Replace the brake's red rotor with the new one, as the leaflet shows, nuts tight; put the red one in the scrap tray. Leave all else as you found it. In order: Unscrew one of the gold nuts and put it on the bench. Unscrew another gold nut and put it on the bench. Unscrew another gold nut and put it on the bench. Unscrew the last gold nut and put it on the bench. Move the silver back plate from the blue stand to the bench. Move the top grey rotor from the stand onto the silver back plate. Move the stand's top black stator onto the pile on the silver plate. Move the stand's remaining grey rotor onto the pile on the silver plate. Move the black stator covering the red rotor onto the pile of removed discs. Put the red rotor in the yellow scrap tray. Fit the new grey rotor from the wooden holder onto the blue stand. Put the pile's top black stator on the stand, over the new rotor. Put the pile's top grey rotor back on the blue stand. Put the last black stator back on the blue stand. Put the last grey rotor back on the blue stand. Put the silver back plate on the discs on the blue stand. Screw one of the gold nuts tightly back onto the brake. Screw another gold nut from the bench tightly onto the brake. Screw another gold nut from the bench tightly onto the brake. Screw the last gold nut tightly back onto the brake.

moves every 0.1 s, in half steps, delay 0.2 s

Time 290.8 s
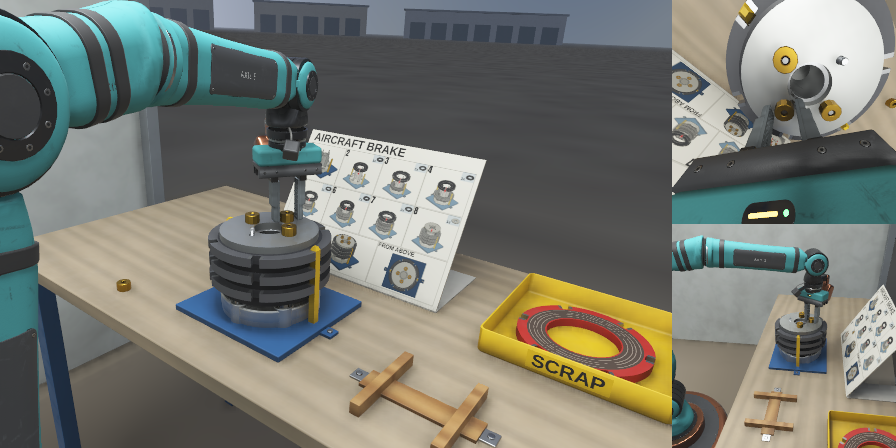C521 R485582466501600500411501454031

R500498500500366500500
R499498498500366500500
R499496498500364500500
R500496498500364500500
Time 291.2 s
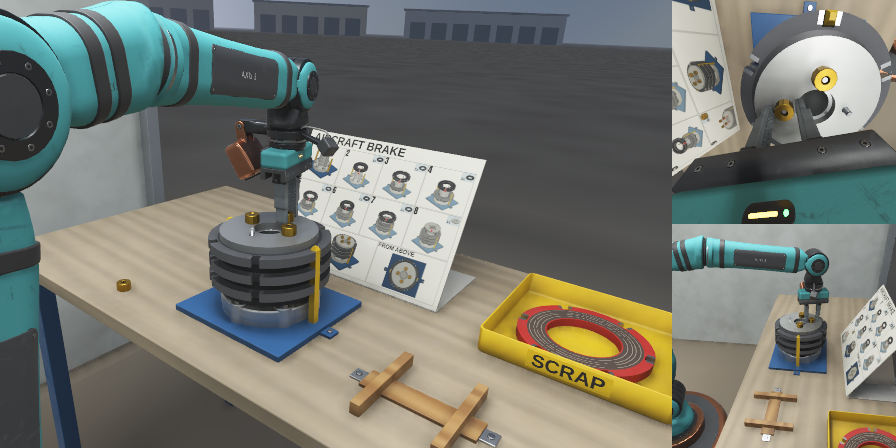C521 R485582467500600500473500404031

R500498498500366500500
R499498497500398500500
R498498499500442500500
hold
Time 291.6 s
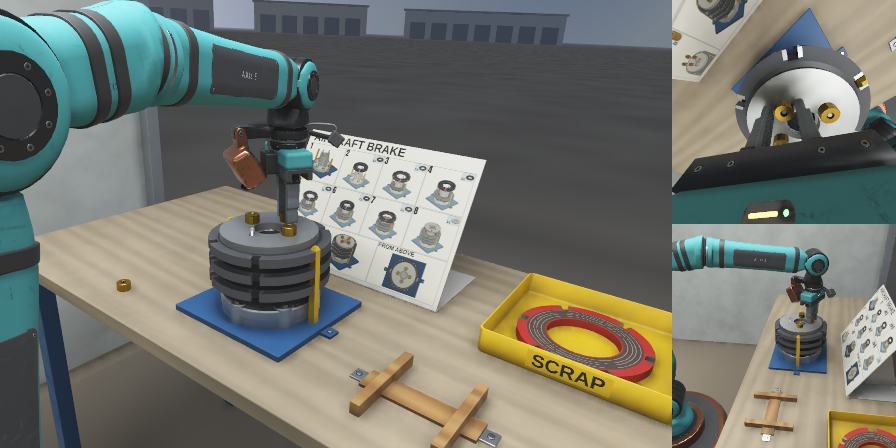C521 R485581466500600500552500414031

R499498499500496500500
hold
hold
hold
hold
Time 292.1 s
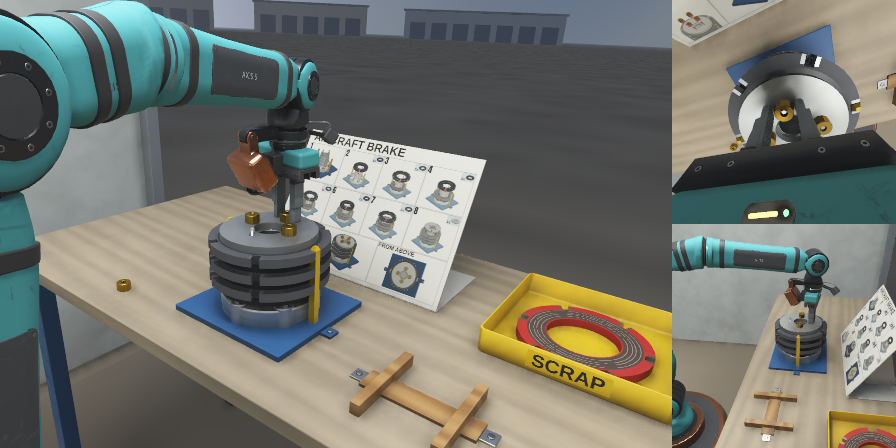C521 R485582466500600500572500430031

hold
hold
R496498499
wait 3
R500498497500544500469
R500498497500590500500
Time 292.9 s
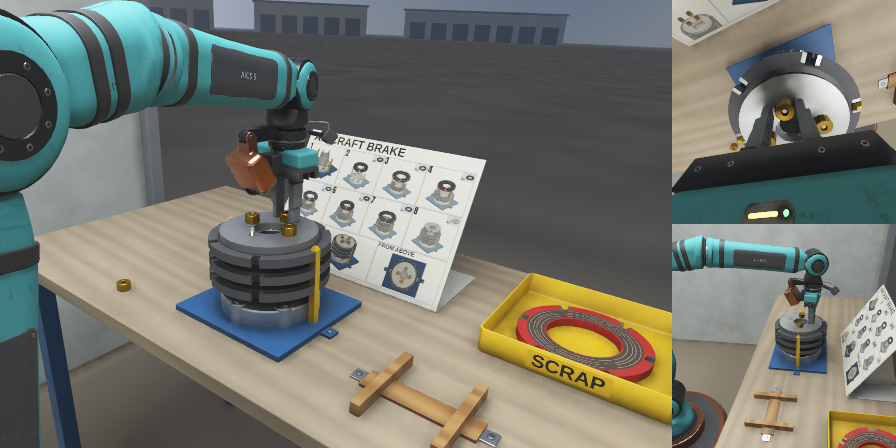C521 R484582466500600500572500430031

R501498499500626500500
R500498500500636500500
R500498500500636500500
R500498500500636500500
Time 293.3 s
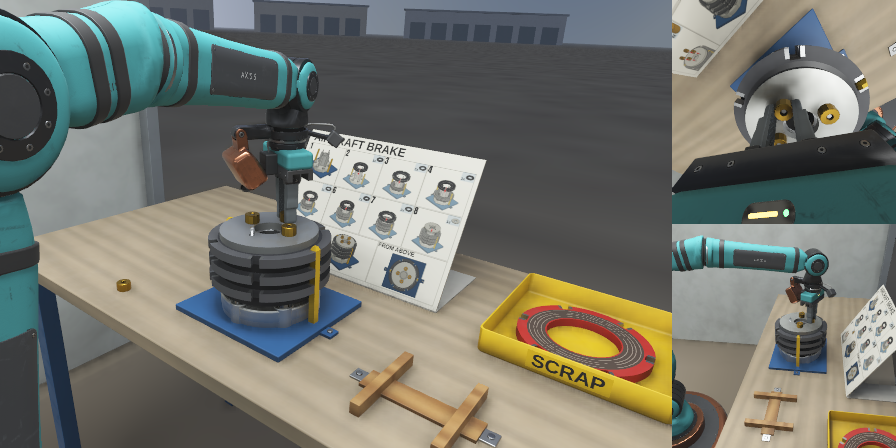C521 R484582466500600500547500412023

R500498498500636500500
R500498498500636500500
R499498498500636500500
R499498498500636500500
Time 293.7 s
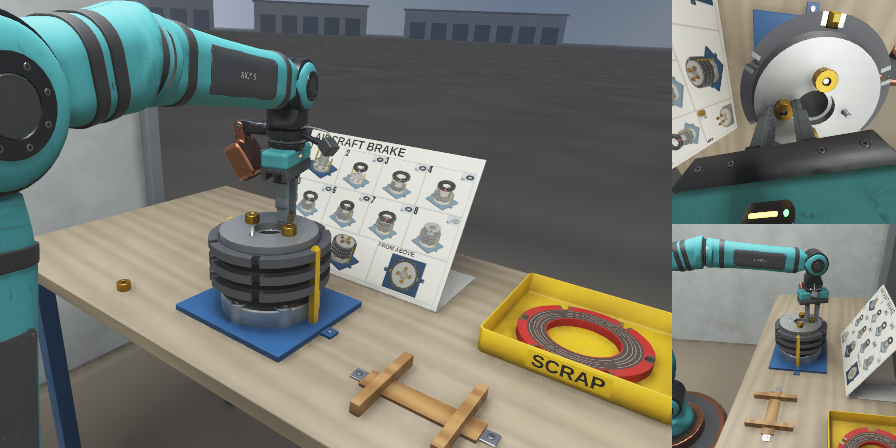C521 R484582466500600500458500409023

R499498499500636500500
R499498497500636500500
R499498497500634500500
R498498498500634500500
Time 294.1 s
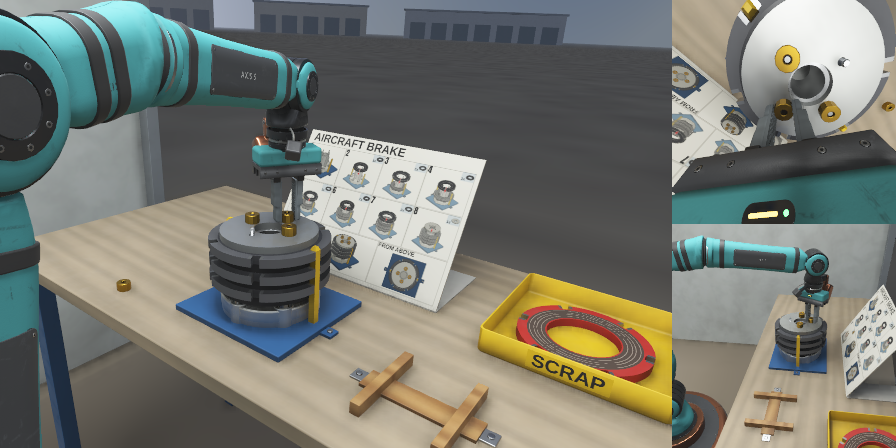C521 R484582467500600500405500468023

R498498498500636500500
R497498497500636500500
R498498496500636500500
R497498497500636500500
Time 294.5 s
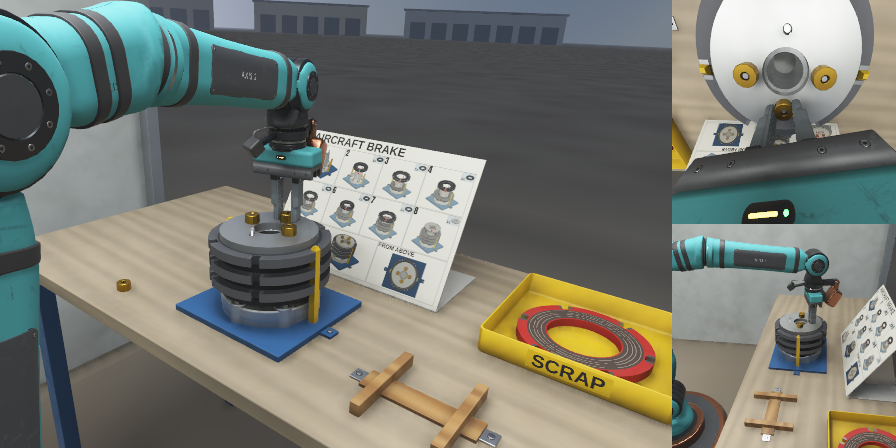C521 R485582467500600500412500547023

R497498498500636500500
R496498498500636500500
R496498499500634500500
R496498498500636500500
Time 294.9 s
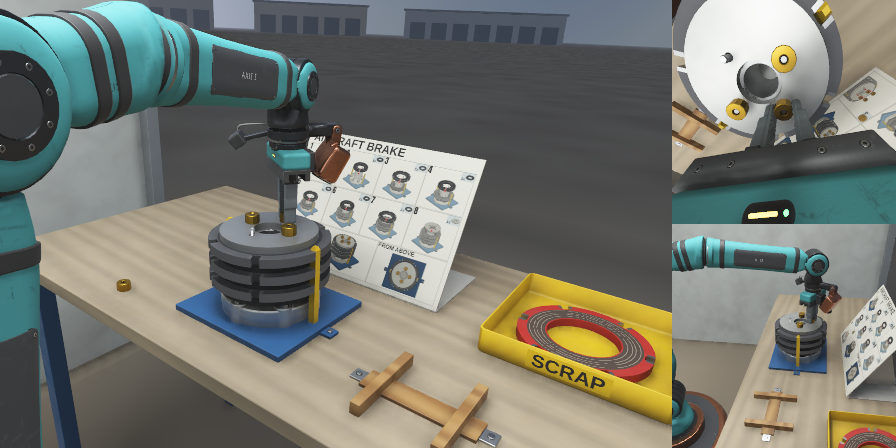C521 R485582466500600500474500597023

R498498498500630500500
R497498499500596500500
R497498499500546500510
R497498500500474500508
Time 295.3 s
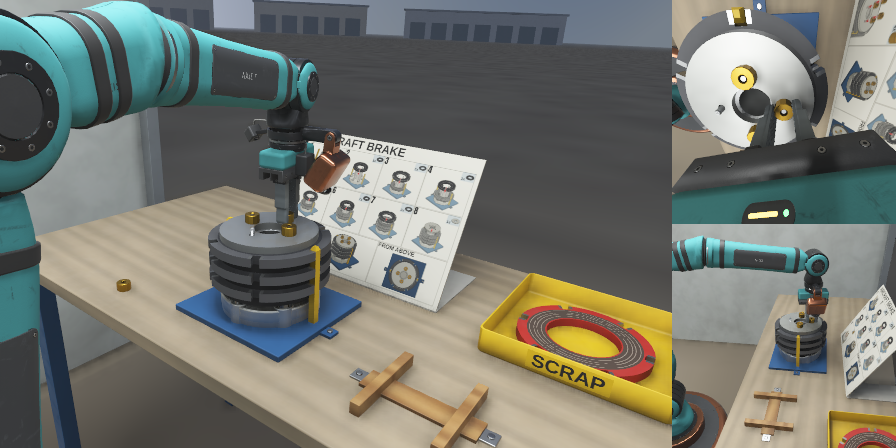C521 R485582466500600500552500585023

R497498500500416500500
R499496498500380500500
R499496498500368500500
R499496498500364500500
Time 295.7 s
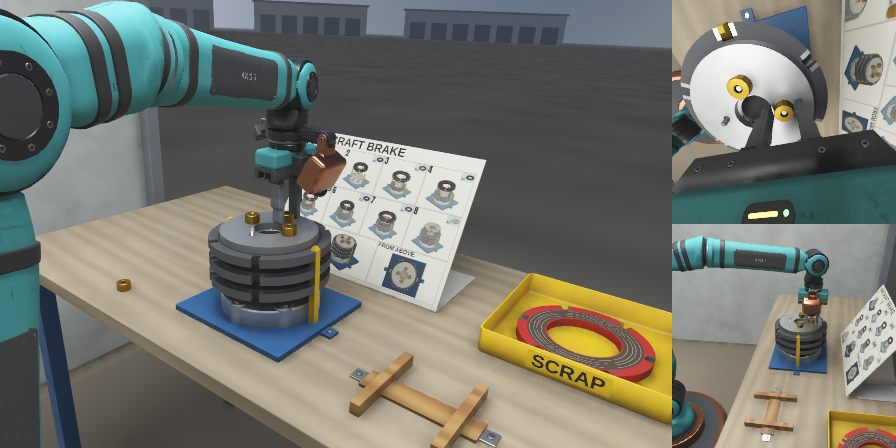C521 R484582467500600500554500584031

R500498498500364500500
R498498498500364500500
R499498498500364500500
R499498497502364501500
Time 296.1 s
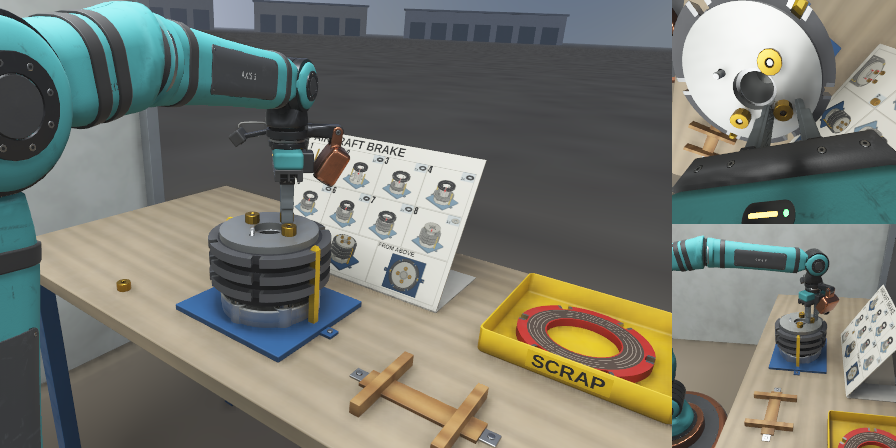C521 R484582467500600499476501597031

R500498497502364501500
R500498497501366502500
R499496498500364500500
R499498498500364500500
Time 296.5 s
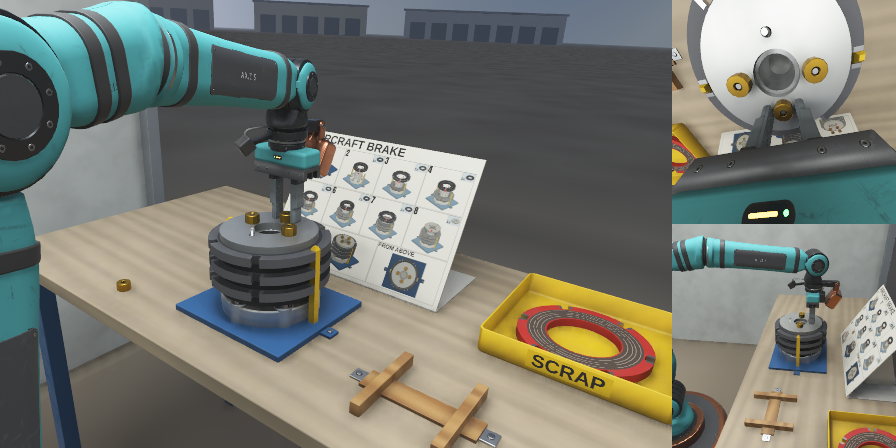C521 R484582466500600500413500549031

R498498498500364500500
R498498498500366500500
R498496499500366500500
R500496500500364500500
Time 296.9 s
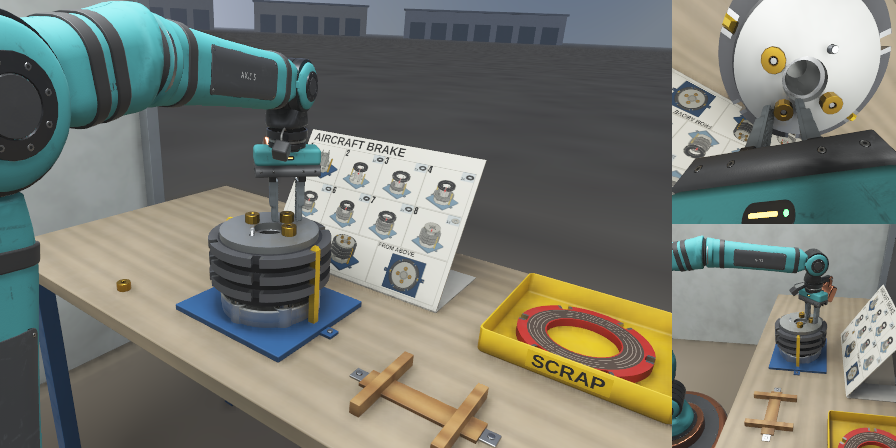C521 R484582466500600500404500470031

R500498500500364500500
R500498497500364500500
R499498498500364500500
R500498498500364500500
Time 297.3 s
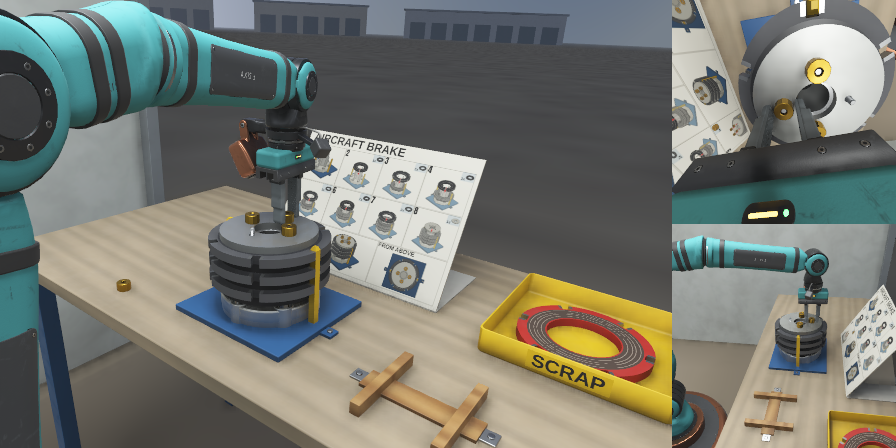C521 R484582467500600500456500410031

R498498498500364500500
R498498498500368500500
R499496497500402500500
R499498497500448500469
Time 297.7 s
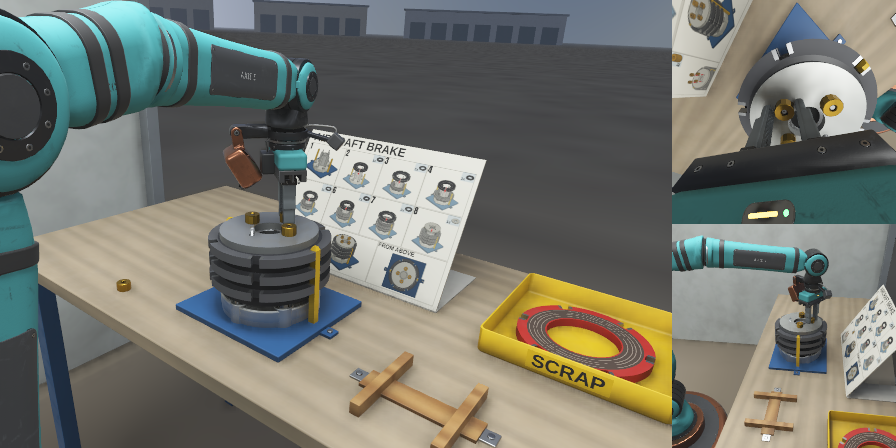C521 R484582467500600501535500406031

R498498499500518500500
R499498499500576500500
R499498499500616500500
R498498499500632500500
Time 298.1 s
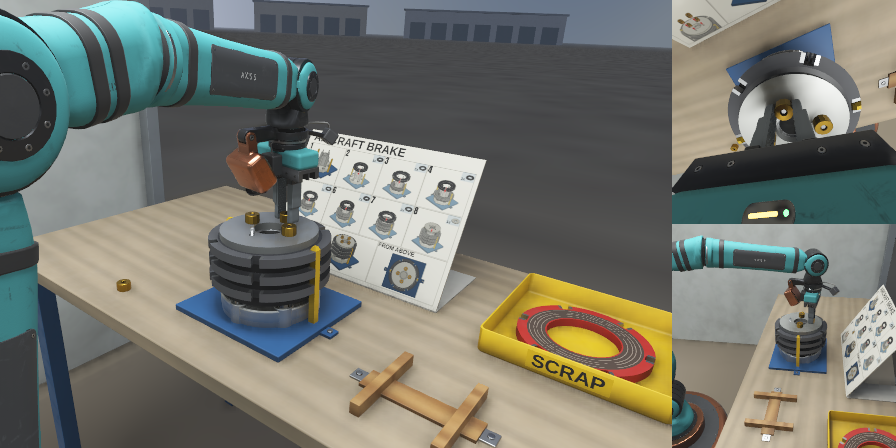C521 R484582466500600501571501430024

R498498499500636500500
R498498500500634500500
R500498498500634500500
R500498498500634500500
